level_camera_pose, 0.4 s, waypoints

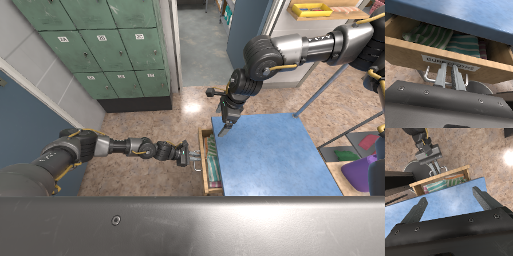R 113 493 337, -20 98 0, 2 0 100, 110. L 30 746 279, 82 57 6, 7 0 -100, 14. Base. Head 0 58. Camera 1546, 0 85 53, 100 0 0
R528623334480598500502500600110 L508687320582557506507500400014 B500500500 E500500

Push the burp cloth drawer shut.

L514686320582557506507500400014
